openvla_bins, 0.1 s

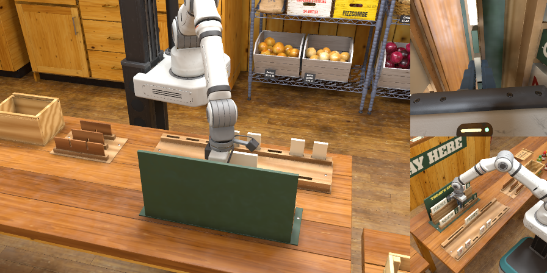R 47 126 1265, 2 83 55, -27 54 -80, 9. Base. Camera 885, -2 -83 -55

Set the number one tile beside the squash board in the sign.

128 128 128 128 128 128 60 128 128 128
